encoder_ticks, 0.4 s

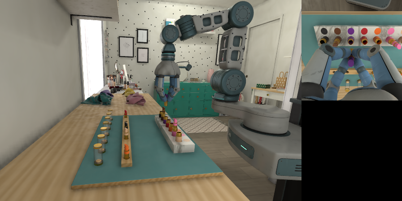R joints 52 -59 -9 122 0 67 -50, 431 -97 159, 0 0 -100, 54 84 0, 10, tips 0 -15 157, 14 0 157, 0 14 157, -15 0 157. Torso joints 484. Base. Camera 466 597 282, 5 -98 -20, -100 -5 2
2638,1380,1942,3441,2044,2808,1478,10,0,-15,157,14,0,157,0,14,157,-15,0,157,484,0,0,2048

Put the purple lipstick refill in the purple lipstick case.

2642,1380,1942,3444,2048,2808,1470,0,0,-10,154,4,0,152,0,5,152,-6,0,152,484,0,0,2048
